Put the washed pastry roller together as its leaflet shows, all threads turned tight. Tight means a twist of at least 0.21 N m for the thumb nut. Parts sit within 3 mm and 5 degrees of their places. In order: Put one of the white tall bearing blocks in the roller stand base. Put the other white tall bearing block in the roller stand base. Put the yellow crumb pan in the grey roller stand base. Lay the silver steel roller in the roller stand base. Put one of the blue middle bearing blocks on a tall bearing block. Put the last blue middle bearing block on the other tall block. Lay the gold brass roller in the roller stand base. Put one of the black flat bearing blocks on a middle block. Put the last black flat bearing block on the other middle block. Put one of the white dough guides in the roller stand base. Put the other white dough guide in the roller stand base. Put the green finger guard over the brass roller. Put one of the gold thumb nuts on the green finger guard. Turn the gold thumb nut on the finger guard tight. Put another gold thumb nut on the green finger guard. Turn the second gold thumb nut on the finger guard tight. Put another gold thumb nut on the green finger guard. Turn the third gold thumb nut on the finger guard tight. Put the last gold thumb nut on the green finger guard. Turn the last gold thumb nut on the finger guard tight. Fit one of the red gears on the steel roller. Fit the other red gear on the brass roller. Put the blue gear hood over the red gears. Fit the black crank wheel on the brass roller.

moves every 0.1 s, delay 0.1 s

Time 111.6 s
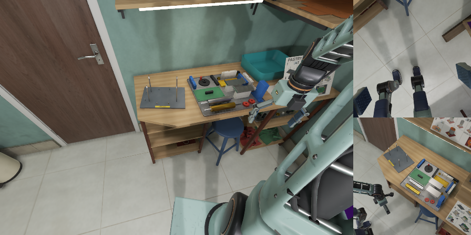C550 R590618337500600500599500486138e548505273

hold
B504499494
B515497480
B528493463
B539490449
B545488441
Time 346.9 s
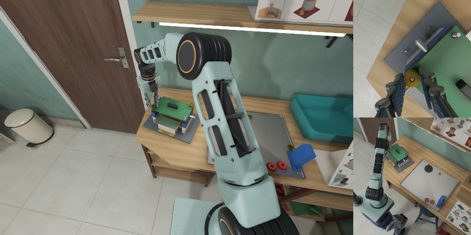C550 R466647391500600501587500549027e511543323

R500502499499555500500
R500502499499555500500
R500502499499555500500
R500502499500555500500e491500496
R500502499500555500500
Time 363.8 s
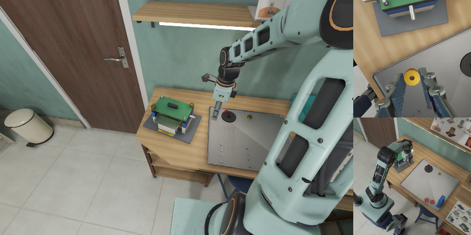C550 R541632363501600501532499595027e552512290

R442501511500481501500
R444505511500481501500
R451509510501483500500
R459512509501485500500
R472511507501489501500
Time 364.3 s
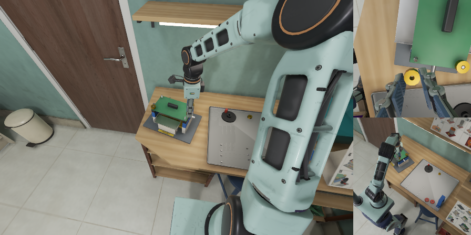C550 R511635369501600501498499600027e544516300

R485508504500494501500
R494504501500497501500
hold
R500500500
hold
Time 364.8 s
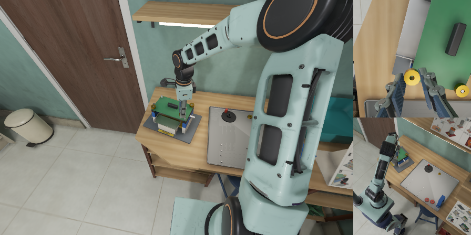C550 R505638370500600501489499599027e542520305

hold
R504501501
R507503502500501499500
R510506503
R510508503
R507508502
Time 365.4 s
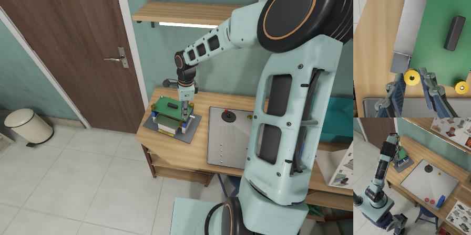C550 R508640371501600501490499599027e542520306

R502507501
R500507500
R500507500
R500506500
R500504500
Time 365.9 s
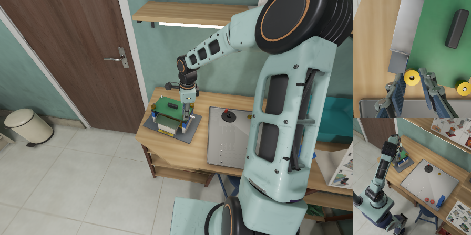C550 R509644372501600501490499599027e543522308

R500502500
hold
hold
R500500500
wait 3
R500500500500500500513
hold
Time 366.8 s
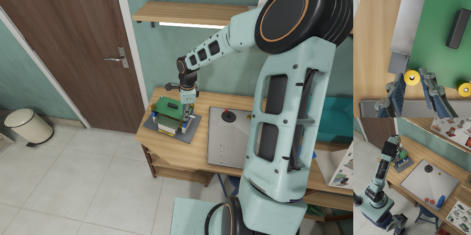C550 R509644372501600501490499599027e543522308

hold
hold
R500501500
R500502500
R500503500
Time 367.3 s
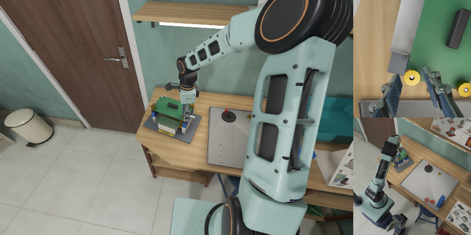C550 R509645372501600501490499599040e543522308

R500504501
R499504501499500500500
R499503500
R500502500
hold
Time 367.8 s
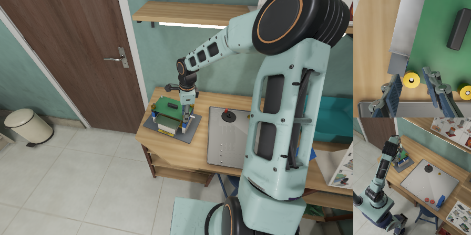C550 R509646372501600500490500599040e543524310

hold
R500500500500500501477
hold
hold
hold
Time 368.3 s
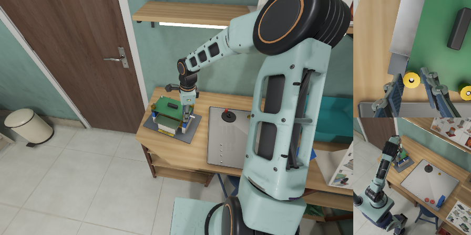C550 R509647372500600500490500599028e543524310

hold
hold
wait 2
R500500501500522500500
R500500501500543500500
R500500500500549499500
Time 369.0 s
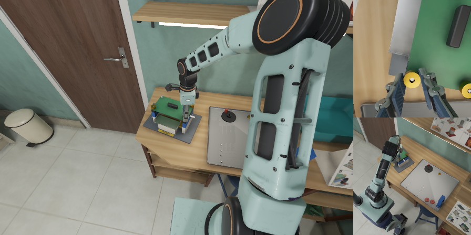C550 R509647372500600500503500600026e542523310

R500500501500550499500
R500500501500551500500
R500500501501550500500
R500500501500550500500
R500501501500551500500
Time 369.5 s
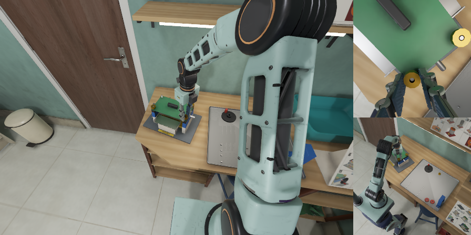C550 R509647372500600500583500556026e533521308

R500501501500549499500
R500501501500549500500
R500501500501550500500
R500501500501550499500
R500501501500550500500
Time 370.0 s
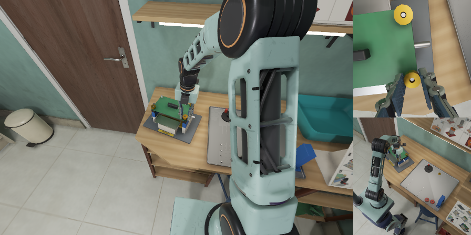C550 R509647372500600500593500463026e525520306

R500501501500550500500
R500501500500550500500
R500501500500551500500
R500501500500550499500
R500501500500551499500
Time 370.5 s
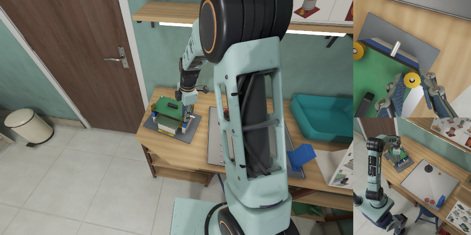C550 R509647372500600500524500403026e518521304

R500501500500551500500
R500501500500550500500
R500501500500550500500
R500501500500550500500
R500501500499550500500
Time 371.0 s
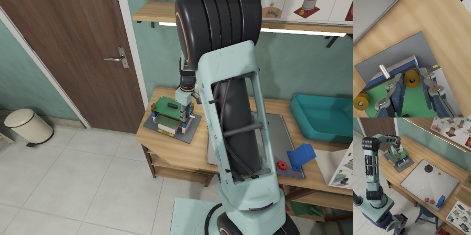C550 R509647372500600501434501425026e509522302

R500501500499547500500
R500501500500530500500
hold
hold
hold
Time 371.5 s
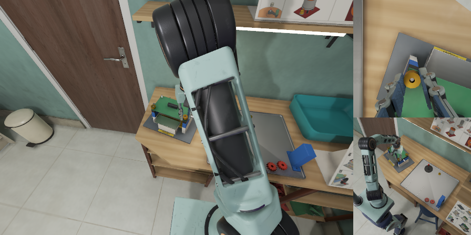C550 R509647372500600501402500480026e503524301

R500501500500499500510
R500501500500494500509
R500501500500475500500
R501500500500456500500
R501499500500446500500
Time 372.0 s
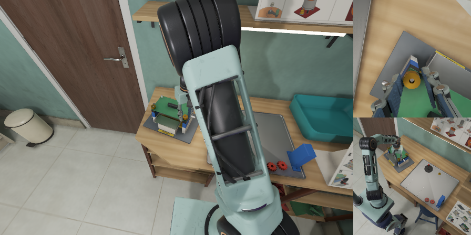C550 R509647372500600500411500455036e505523301

R500499501500446500500
R499500500500446500500
R500500500500446500500
R500500500500446500500e520497504
R500500500500446500500
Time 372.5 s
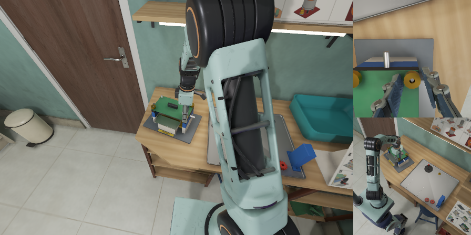C550 R509647372501600500494500400036e514521303

R500500500500445500500
R500500500500445500500
R500499500500445500500
R500499500499446500500
R500500500499445500500
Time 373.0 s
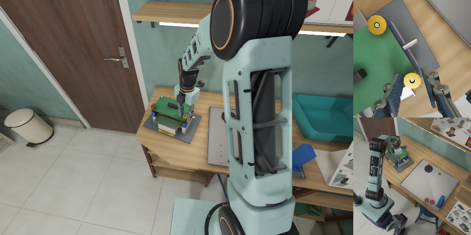C550 R509647372501600501583500444036e523520305

R500501500500445501500
R500500500500446501500
R500500500500445500500
R500500500500446500500
R500500500500446500500
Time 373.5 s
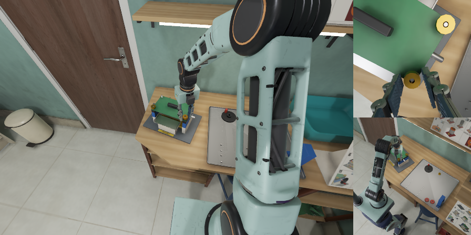C550 R509647372500600501590499544036e532521307

R500500500500445500500
R500500500500445500500
R500500500500446500500
R500500500500445500500
R500500500500446500500
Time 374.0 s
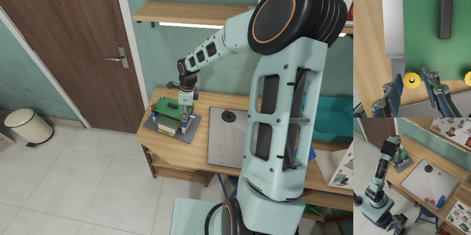C550 R509647372500600500507500600036e540523309

R500500500500445500500
R500500500500445500500
R500500500500445500500
R500500500500446500500
R500500500500445500500
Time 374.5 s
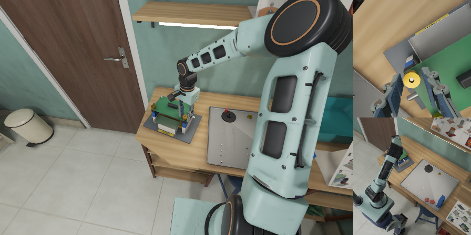C550 R509647372500600500417500556036e550526312

R500500500500446500500
R500500500500450500482
R500500500500469500500
R500500500500495500500
R500500500500523500500
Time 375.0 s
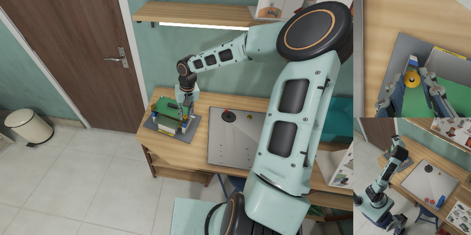C550 R509647372500600500402501481027e558531314

R500500500500545500500
R500500500500554500500
R500500500500555500500e485492496
R500501500500555500500
R500501500500555500500
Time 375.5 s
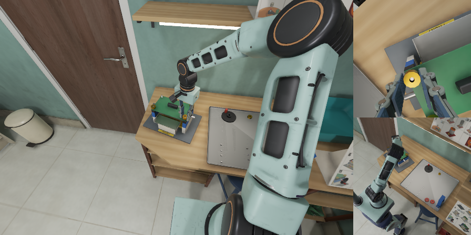C550 R509647372500600500422500563026e551527312

R499501500500554499500
R499501500500555499500
R499501500500556500500
R499501500500555500500
R499501501500554500500
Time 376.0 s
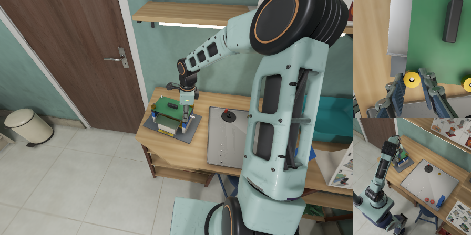C550 R509647372500600500516500599026e541523310

R499501501500554500500
R500501501500555500500
R500501501500554500500
R500501501500554500500
R500501501500555499500
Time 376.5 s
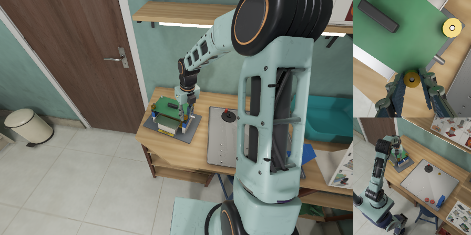C550 R509647372500600500593500536026e532521308

R500501501500555499500
R500501501500555500500
R500501501501554500500
R500501501501555499500
R500501501500554499500
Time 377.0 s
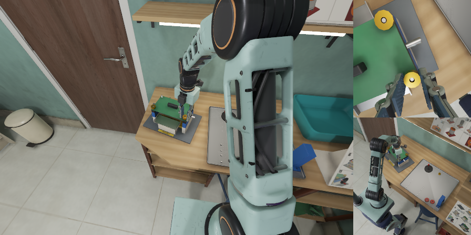C550 R509647372500600500578500438026e524520305

R501501501500555500500
R501501501500556500500
R501501500500555499500
R501501500500554499500
R501502500500554499500
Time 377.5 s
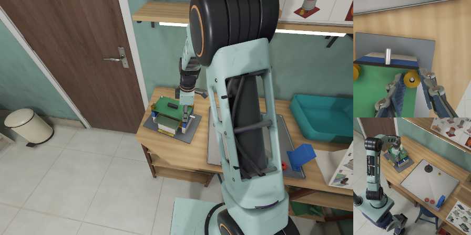C550 R509647372500600500486500401026e515521304

R501502500500555500500
R501502500500555499500
R501502500500554499500
R501502500500552499500e487504498
R501502500500532499500
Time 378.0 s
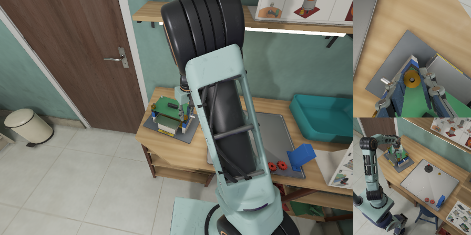C550 R509647372500600501407500462026e506523302

R501501500500510500500
hold
hold
R500501500500499500510
R500501500500494500509
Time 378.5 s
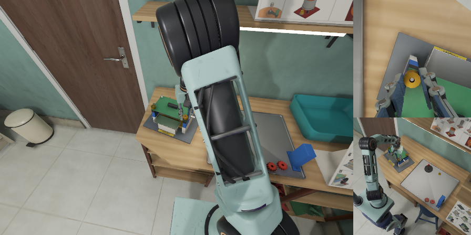C550 R509647372500600501402500480027e504523301

R500501500499475500500
R500500499500455500500
R500500500500447500500
R500500500500445500500
R500500500500445500500
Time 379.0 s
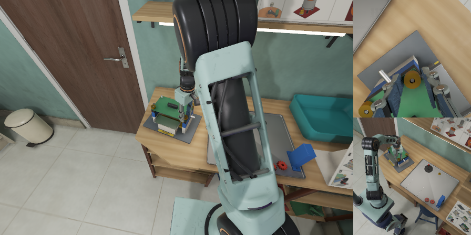C550 R509647372501600500436500423036e509522303

R500499500500445500500
R500499500500445500500
R500500500500445500500
R500500500500445500500
R500500500500446501500
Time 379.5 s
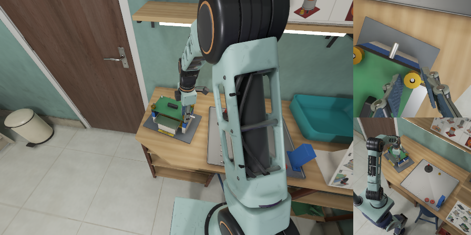C550 R509647372501600501535500406036e518521304

R500500500499445500500
R500500500500445500500
R499500500500446500500
R500500500500445500500
R500500500499445500500
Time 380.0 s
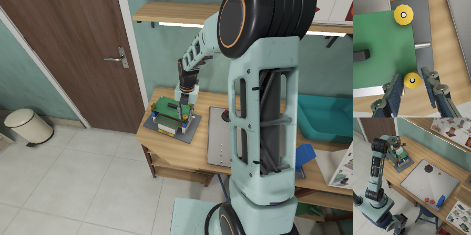C550 R509647372501600501599499483036e526520306

R500500500499446500500
R500500500500445500500
R500500500500444500500
R500500500500444500500
R500500500500446500500
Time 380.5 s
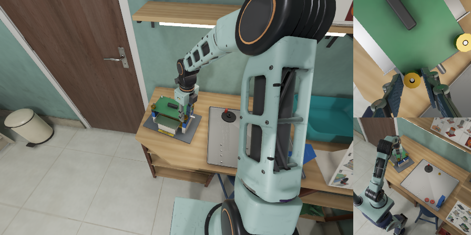C550 R509647372501600500564499577036e535522308

R500500500500446500500
R500500500499446500500
R501500500499445500500
R500500500500446500500
R500500500500445500500
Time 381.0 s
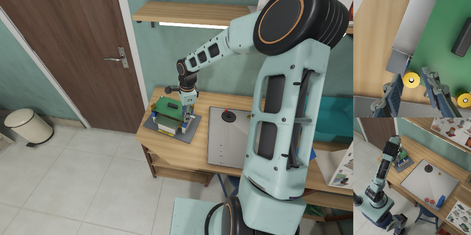C550 R509647372501600500466500594036e544524310

R500500500500446500500
R500500500500446500500
R500500500500445500500e522511506
R500500500500446500500
R500500500500449500482
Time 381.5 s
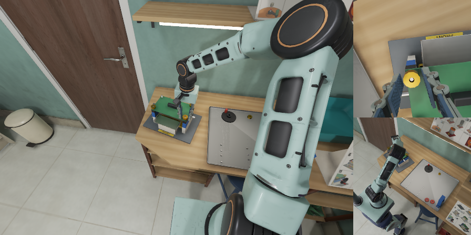C550 R509647372501600501402501518036e554529313

R500500500500469500500
R500501500499495500500
R499500500500523500500
R500500500500545500500
R500500500500554501500
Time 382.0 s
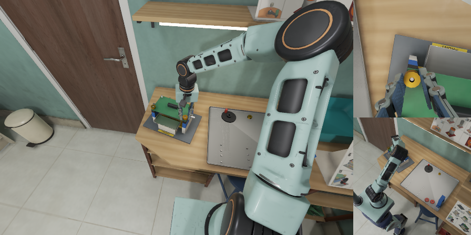C550 R509647372501600500400501505026e557531314

R500500500500555500500
R500500500500555500500
R500500500500554500500
R499500500500554499500
R499500500500555499500
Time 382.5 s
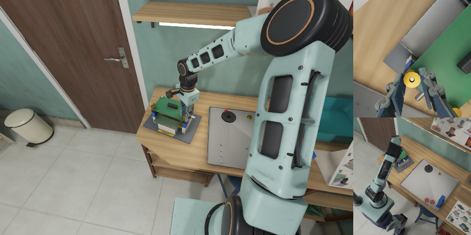C550 R509647372500600500455500589026e548526311

R499501500500555500500
R499501500500555500500
R499501501500555500500
R499501501500554500500
R500501501500555500500
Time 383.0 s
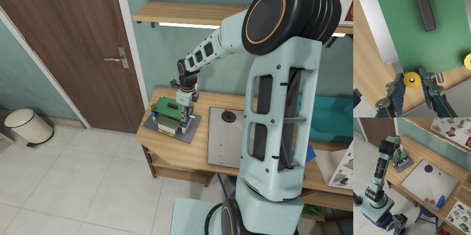C550 R509647372500600500554500584026e538522309

R500501501500555500500
R500501501500555499500
R500501501500554499500
R500501501500554500500
R500501501501554500500
